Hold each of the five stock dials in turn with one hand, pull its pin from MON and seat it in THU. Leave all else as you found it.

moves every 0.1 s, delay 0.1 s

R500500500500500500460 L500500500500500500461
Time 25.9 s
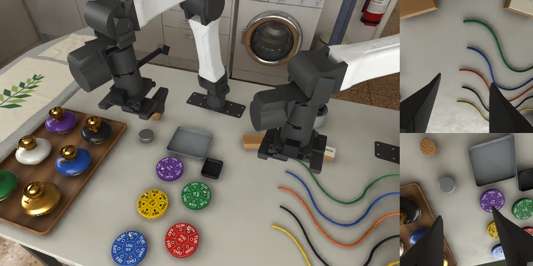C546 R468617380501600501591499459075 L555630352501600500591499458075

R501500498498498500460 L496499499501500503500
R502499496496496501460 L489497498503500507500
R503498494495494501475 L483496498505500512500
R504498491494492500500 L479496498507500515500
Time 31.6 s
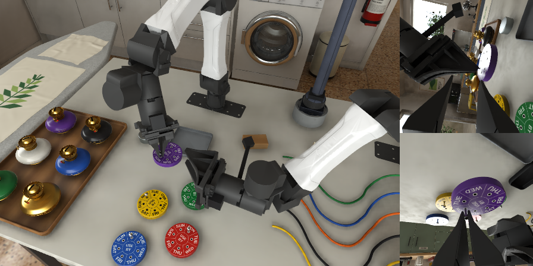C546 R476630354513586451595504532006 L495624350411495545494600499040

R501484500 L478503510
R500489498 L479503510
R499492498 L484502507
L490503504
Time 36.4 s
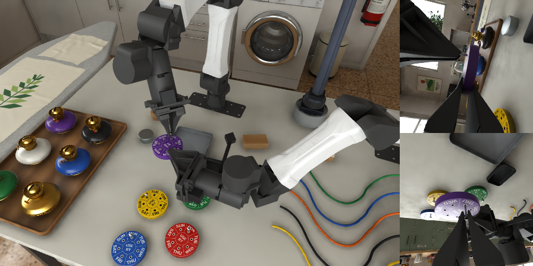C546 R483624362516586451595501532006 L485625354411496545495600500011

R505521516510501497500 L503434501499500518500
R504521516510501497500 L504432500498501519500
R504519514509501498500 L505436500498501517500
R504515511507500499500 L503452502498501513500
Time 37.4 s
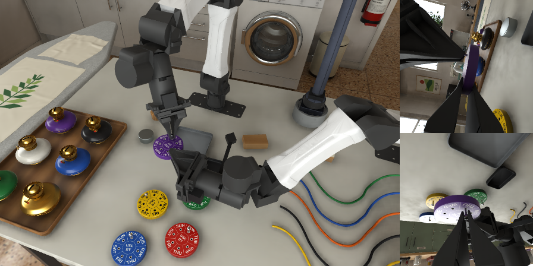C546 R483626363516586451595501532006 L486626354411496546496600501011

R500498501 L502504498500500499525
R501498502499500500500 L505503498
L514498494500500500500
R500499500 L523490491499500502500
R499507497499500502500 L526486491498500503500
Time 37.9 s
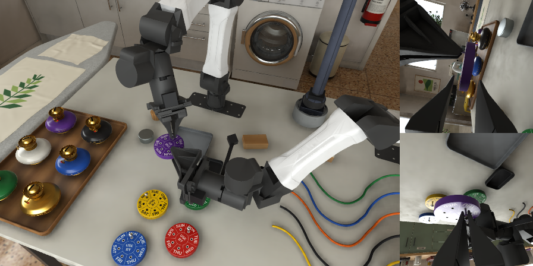C546 R484626363516586451595500532006 L488627354411497546497600501036

R498517496499499503500 L523487493
R497528498 L515491496
R498535499499499500500 L509494498499500501500
R500539499 L504496498
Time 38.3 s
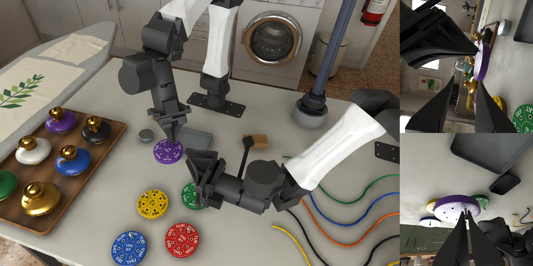C546 R483632363514586451595503532006 L496624350411496546495600500036

R500537499499499500500
R500527499
R500517499499499500500
R499510500500499500500
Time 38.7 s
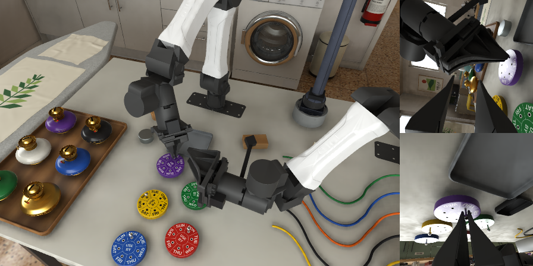C546 R483646363515586451594502533006 L497624350411496546495600500036

R500509501501499500500
R500506501
hold
hold
R500504501500500500512
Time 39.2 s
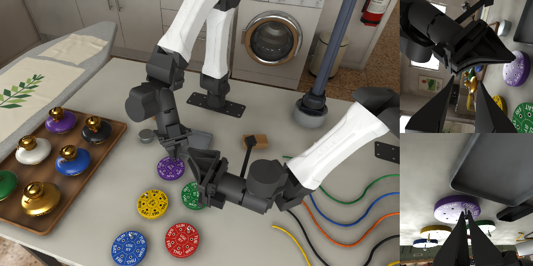C546 R483649363515586452594502534006 L497624350411496546495600500036

hold
hold
hold
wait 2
R499495500 L502497500
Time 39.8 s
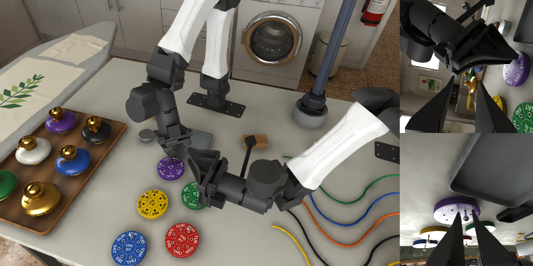C546 R483649363515586452594502534018 L497624350411496546495600500036

R500488500499500500500 L503497501
R500483499
R498483497 L502496496
R492488488 L503493488
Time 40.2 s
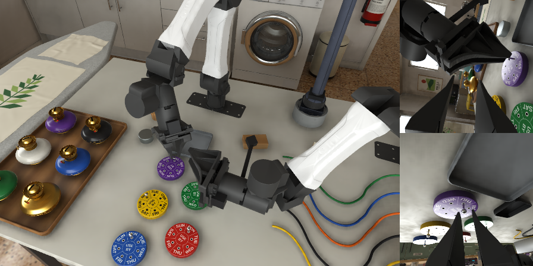C546 R483645364515586451594502534018 L497624350411496546496600500036

R487492477501501500500 L505490478
R482494464501501500500 L507492465500500501500
R480495456 L509498458
R478498454500500500500 L512506455500500500500
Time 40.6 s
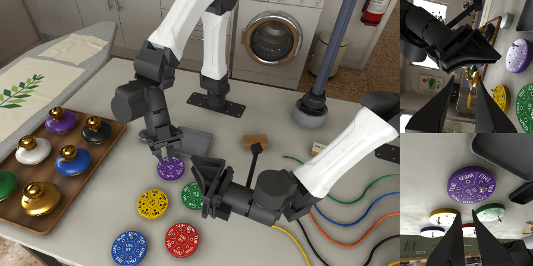C546 R478642353515586451594503533018 L500622341411496546495600500036

R478503458501501500500 L514513458
R483506469501501500500 L510513468
R489505480 L506511478
R494504489 L503506484
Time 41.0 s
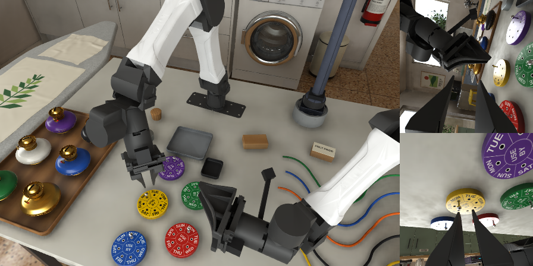C546 R470642338514586451595504532018 L504625326411496546495600499036

R496503491 L502503489
R497503494 L501502494
R498502496 L501503496
hold
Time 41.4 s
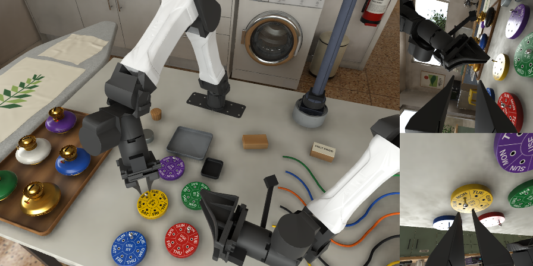C546 R468643335514586451595503532018 L504626323411496546495600499036

hold
hold
R501506500
R502510500500500499500
R502513500
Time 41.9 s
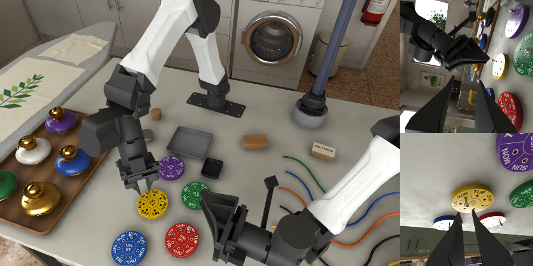C546 R468644334514586451595503532018 L505626322411496546495600499036

R503513500
R502512500
R502509500
hold
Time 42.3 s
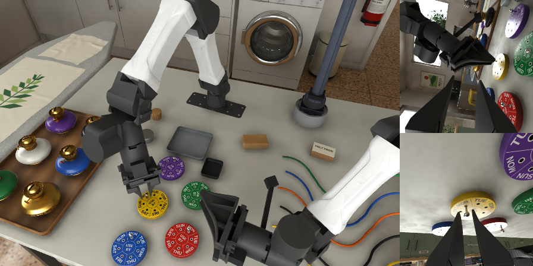C546 R468648334514586451595503532018 L505626322411496546495600499036

hold
hold
R501503500500500499482
R501502500
hold
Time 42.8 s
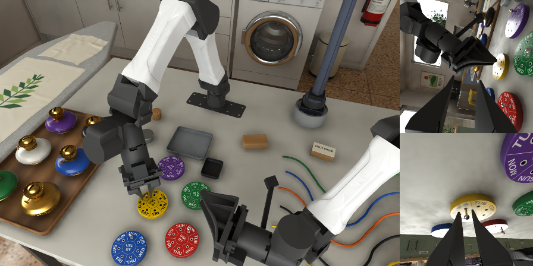C546 R468649334514586450595503532008 L505626322411496546495600499036

hold
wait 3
R500495499500494500500 L503505497500499499521
R499486497500488500500 L505506496499498498500
R502470495499485500500
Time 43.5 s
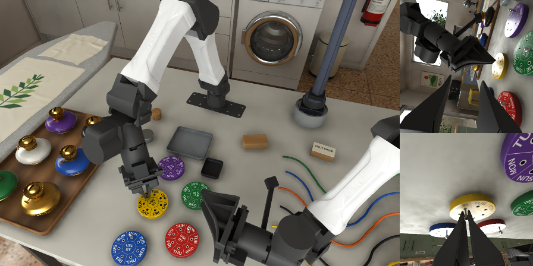C546 R468648334517586451593503537006 L505627322411496545495600498055

R505456495499485500500 L502501499
R513453496499485501500
R523457497499485501500 L499496500
R537471498499485500500 L496497501
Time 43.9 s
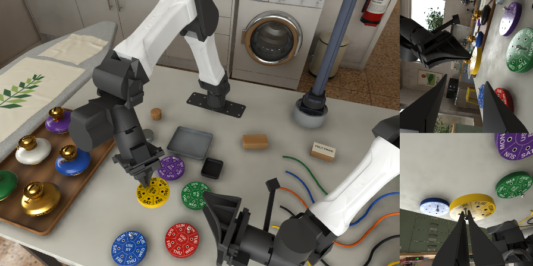C546 R471632333526586456583504555006 L506629322411498545497600499057

R543482498500485500500 L491499502
R533489497499487500500 L484500505
R517494497499490500500 L479502509
R509495497499493500500 L477504512
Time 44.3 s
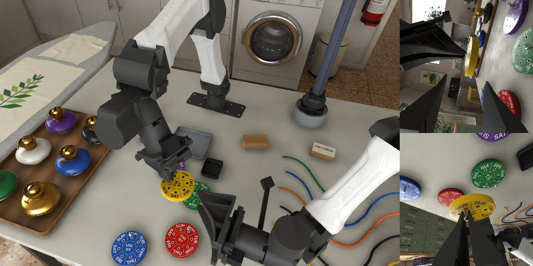C546 R485627332534586462572502569006 L502628323410497544496600498057

R506495497499495500500 L478505512
R506497498499496500500 L484505508
R506498498499496500500 L490504503
R505499498
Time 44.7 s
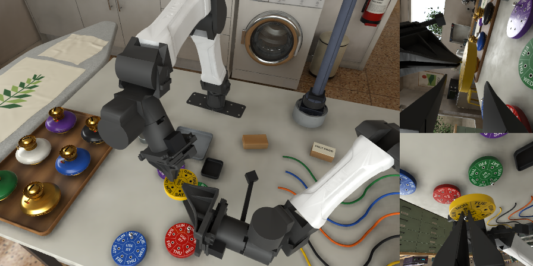C546 R487626332535586464567503574006 L494628327410498544496600498057

hold
R502499499500499499500
hold
hold
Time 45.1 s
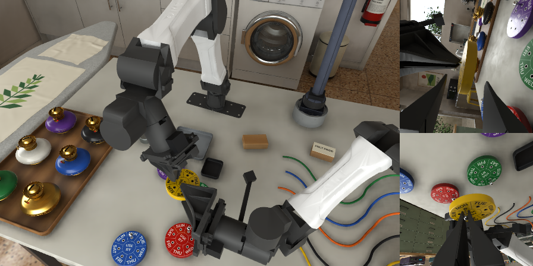C546 R487626332536587465566503575006 L494628327411497545496600498057

L499502501500500500460
L499502501500500500460
L499502500500500500460
L499502500500500500473
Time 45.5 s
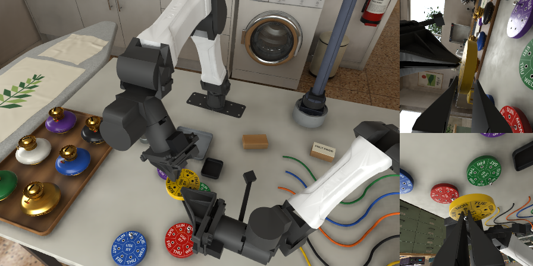C546 R488626332536587465566503575006 L494628327411497545496600498017

hold
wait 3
R503489497497499499500 L500509500501499496500
R503480496495499499500 L501512500502499494500
R502478494494499499500 L501515504503500493500
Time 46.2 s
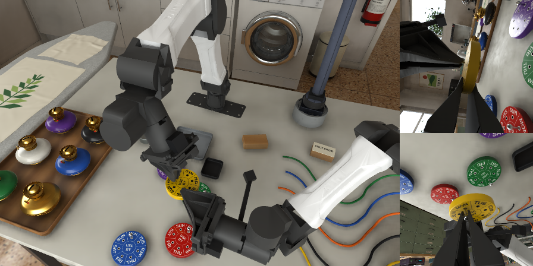C546 R487626332536587465566503575006 L494627327410497544496600498011

R501480492493499500500 L501519506503501494500
R501484493494499500500 L501521502
R502489495496499500500 L500518500502500496500
R502495497498500499500 L499508501500500500500
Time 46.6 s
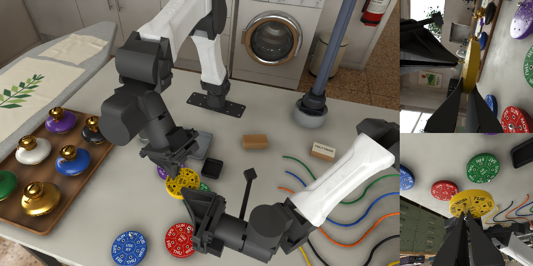C546 R487623332536586464566504575006 L494627327411498545497600499011

R500499500500500499500 L498495503498501504500
R502499500 L499490501
L499492501
R502500499
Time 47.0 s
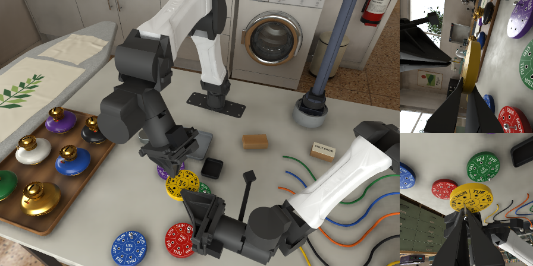C546 R487623332535586464566504575006 L494628327411497545496600498011

hold
R502500500
R508498500
R516496500
R521497500
R520500499
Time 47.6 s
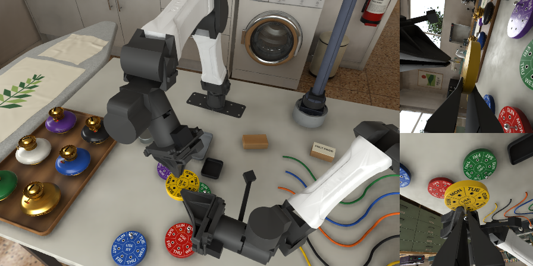C546 R491622332536586465566503575006 L494628327411497545496600498011

R516502499
R512503499
R507502499
R503502499
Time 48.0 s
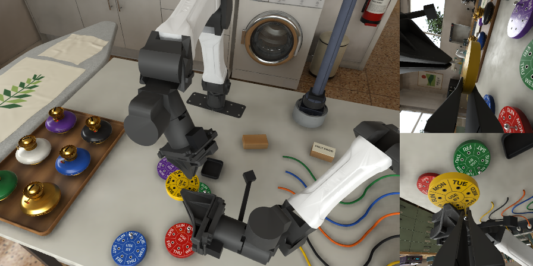C546 R497623331537586465566503575006 L494628327411497545496600498011

hold
hold
hold
R502499500499500499500
R502500501499500498500
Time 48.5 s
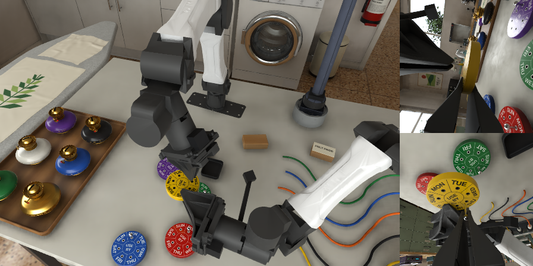C546 R497624331537586464566503575006 L494628327411497545496600498011

R503501501
R502502500
R501503501
R499503502500501500500
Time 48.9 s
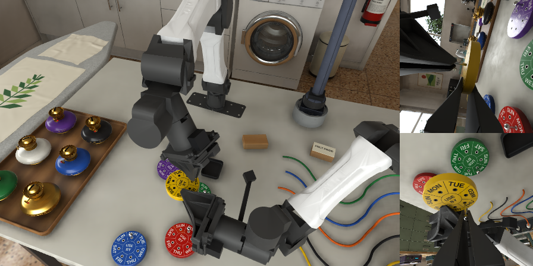C546 R498625331538585464566502575006 L494628327411497545496600498011

hold
hold
R500509505503500500500 L499483501499500504500
R498518509506501501500 L499471500499500507500
R499523513510501501500 L501457499498500510500
